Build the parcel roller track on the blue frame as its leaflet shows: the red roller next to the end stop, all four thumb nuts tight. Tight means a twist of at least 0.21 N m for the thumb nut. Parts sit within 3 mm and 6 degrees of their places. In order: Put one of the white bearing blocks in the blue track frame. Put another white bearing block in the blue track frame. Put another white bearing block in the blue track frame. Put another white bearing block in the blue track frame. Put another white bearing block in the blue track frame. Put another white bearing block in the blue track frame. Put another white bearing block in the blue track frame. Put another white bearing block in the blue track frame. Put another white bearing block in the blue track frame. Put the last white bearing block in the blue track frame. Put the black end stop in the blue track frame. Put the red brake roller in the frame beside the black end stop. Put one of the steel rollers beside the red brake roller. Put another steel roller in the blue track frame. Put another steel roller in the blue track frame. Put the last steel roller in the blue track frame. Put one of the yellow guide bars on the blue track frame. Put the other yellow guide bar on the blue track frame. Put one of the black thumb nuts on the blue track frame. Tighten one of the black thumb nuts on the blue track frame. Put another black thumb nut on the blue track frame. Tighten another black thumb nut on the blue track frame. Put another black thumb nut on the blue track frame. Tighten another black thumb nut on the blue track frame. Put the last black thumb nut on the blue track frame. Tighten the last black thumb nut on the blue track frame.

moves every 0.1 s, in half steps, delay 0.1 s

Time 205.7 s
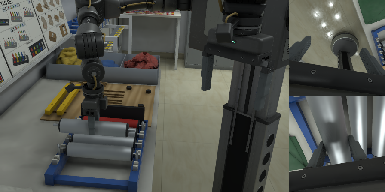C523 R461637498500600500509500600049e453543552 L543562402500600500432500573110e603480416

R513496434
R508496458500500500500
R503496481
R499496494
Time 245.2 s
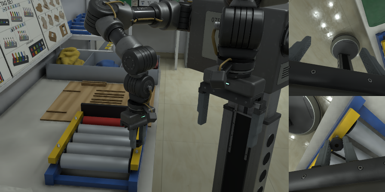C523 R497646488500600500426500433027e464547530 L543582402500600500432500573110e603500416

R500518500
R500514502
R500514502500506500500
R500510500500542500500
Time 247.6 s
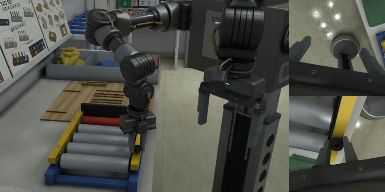C523 R497649488500600500596500529027e463555531 L543582402500600500432500573110e603500416

R502504500500606500500
R502504500500570500500
R502504500500532500500
hold
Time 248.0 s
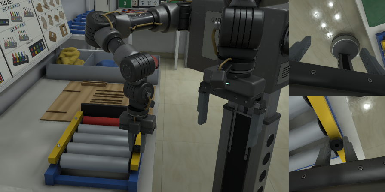C523 R497649488500600500596500471027e463557532 L543582402500600500432500573110e603500416

hold
hold
R502504500500500500510
hold
hold
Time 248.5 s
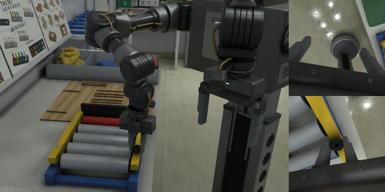C523 R497649488500600500596500470028e463557532 L543582402500600500432500573110e603500416

hold
R500500502500476500500e500488500
R500500502500434500500
R500500500500400500500
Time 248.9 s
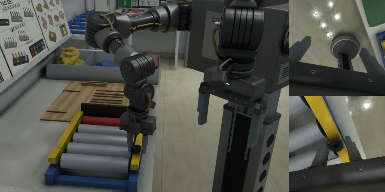C523 R498650488500600500597500475037e463557532 L543582402500600500432500573110e603500416

R500498498500388500500e503476493 Le500500498
R500500500500386500500
R500498500500384500500
R500500502500386500500
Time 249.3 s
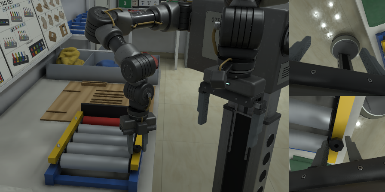C523 R498650488500600500589500545037e464552530 L543582402500600500432500573110e603500416

R500500500500386500500e507474491
R500500500500386500500
R500498500500384500500
R500500500500386500500
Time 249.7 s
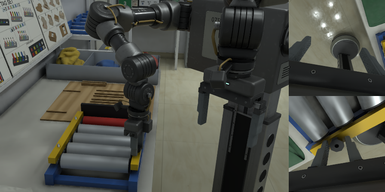C523 R497650488500600500531500595037e465548529 L543582402500600500432500573110e603500416

R498500500500384500500e507474493
R500500500500384500500
R500498500500384500500
R502498502500386500500e511476490
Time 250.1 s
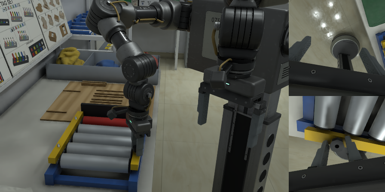C523 R497650488500600500447500585037e467543526 L543582402500600500432500573110e603500416

R500500500500384500500
R500500500500386500500e505490495
R498500500500386498500
R500500500500384498500
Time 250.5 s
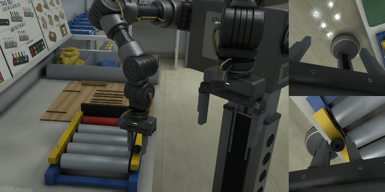C523 R498650488500600500405499532037e469540525 L543582402500600500432500573110e603500416

R500500500500384500500e496504503
R500500502500386500500
R500500502500386500500e495502505
R498500500500386500500e498498502
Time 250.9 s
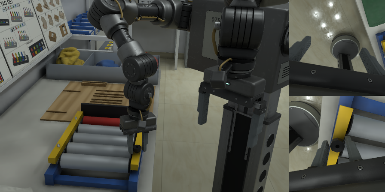C523 R498650488500600500411500455037e469540525 L543582402500600500432500573110e603500416

R500500500500386500500
R500500500500384500500e500500500
R502498500500384500500
R500500502500384500500
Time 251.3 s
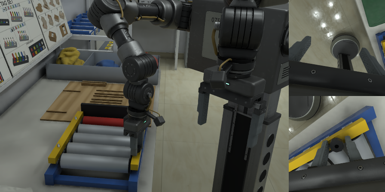C523 R497650488500600500468500405037e469539525 L543582402500600500432500573110e603500416

R500500500500384500500
R500500500500408500500
R500498500500450500500
R500498500
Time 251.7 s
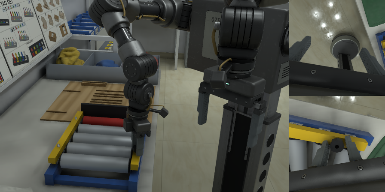C523 R497650488500600500541500409037e471537524 L543582402500600500432500573110e603500416

hold
hold
R500500500500500500463
hold
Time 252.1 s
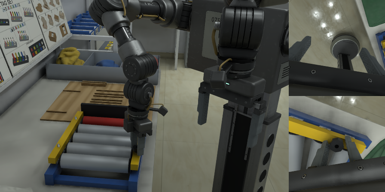C523 R497649488500600500547500412037e471536524 L543582402500600500432500573110e603500416

hold
hold
hold
hold
R500500500500524500500
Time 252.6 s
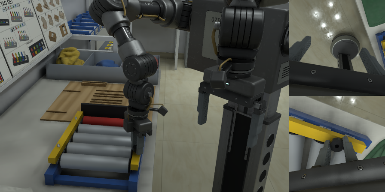C523 R497649488500600500547500412027e471536524 L543582402500600500432500573110e603500416

R500500500500566500500
R500500500500600500500
R500500500500612500500
R500500500500614500500
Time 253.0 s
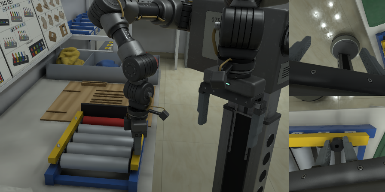C523 R497649488500600500502500400027e469539525 L543582402500600500432500573110e603500416

R500500500500616500500
R500500500500616500500
R500500500500616500500
R500500500500614500500e493518507
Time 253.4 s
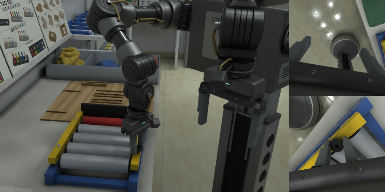C523 R497650488500600500424500435027e466545528 L543582402500600500432500573110e603500416

R500500500500616500500
R500500500500616500500
R502500500500616500500
R502500500500616500500
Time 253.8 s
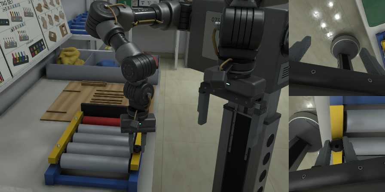C523 R497650488500600500400500508027e465549529 L543582402500600500432500573110e603500416

R502500500500614500500
R502500500500616500500e495518507 Le498500500
R502500500500616500500
R502500500500614500500
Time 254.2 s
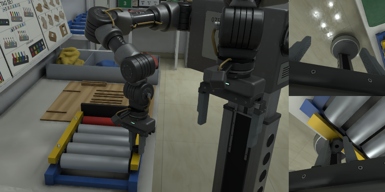C523 R497650488500600500436500576027e464553531 L543582402500600500432500573110e603500416

R502500500500614500500e495516509
R502500500500614500500e500498500
R502500500500616500500
R502500500500614500500e500502500
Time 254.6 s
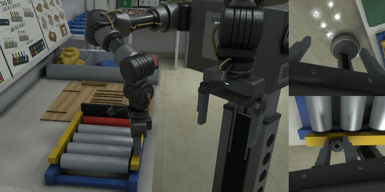C523 R497650488500600500508500600027e463555531 L543582402500600500432500573110e603501416

R502498500500614500500e502490498
R502498500500614500500
R502498500500616500500
R502498500500616500500e500498500
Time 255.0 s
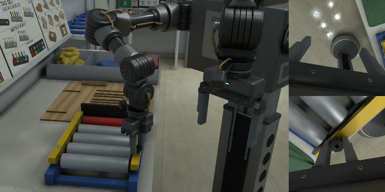C523 R497650488500600500569500572027e463555531 L543582402500600500432500573110e603500416

R502498500500616500500e503492493
R502498500500616500500
R502498500500614500500
R502498500500592500500e497514507
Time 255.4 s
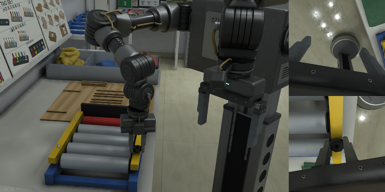C523 R497650488500600500600500502027e463555531 L543582402500600500432500573110e603500416

R502498500500550500500
hold
R502498500500502500500
hold
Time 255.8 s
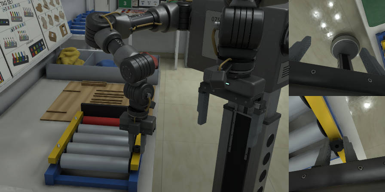C523 R497650488500600500596500471027e463557532 L543582402500600500432500573110e603500416

R502498500500500500510
hold
hold
hold
R498500500500492500500
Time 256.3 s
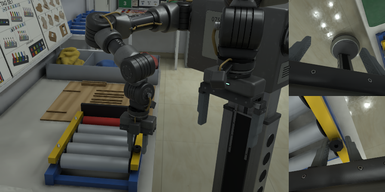C523 R498649488500600500596500470037e463557532 L543582402500600500432500573110e603500416

R498500500500456500500
R498500500500416500500
R500500500500392500500e503480493
R502500500500384500500
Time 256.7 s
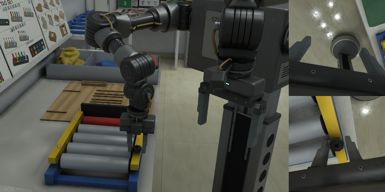C523 R497649488500600500600500497037e463556532 L543582402500600500432500573110e603500416

R500498500500384500500
R500498502500384500500e505474493
R500500502500386500500
R500500500500384500500
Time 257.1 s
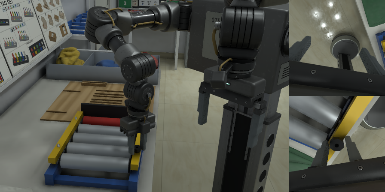C523 R497649488500600500573500568037e464552530 L543582402500600500432500573110e603500416

R500500500500384500500e505476493
R500500500500384500500
R500500500500384500500
R500500500500386500500
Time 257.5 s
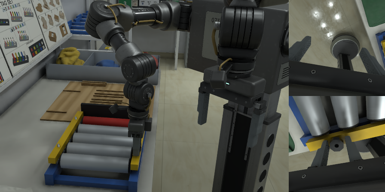C523 R497650488500600500502500600037e465547529 L543582402500600500432500573110e603500416

R500500500500386500500e509474491
R500498500500386500500
R500498500500386500500
R500500502500386500500
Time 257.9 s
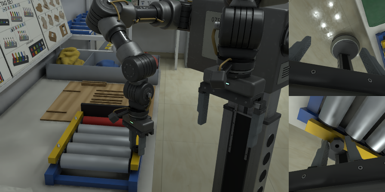C523 R497650488500600500431500573037e467543527 L543582402500600500432500573110e603500416

R500500500500384500500
R500500500500384500500e505492495
R500500500500384500500
R500498500500386500500e498500502
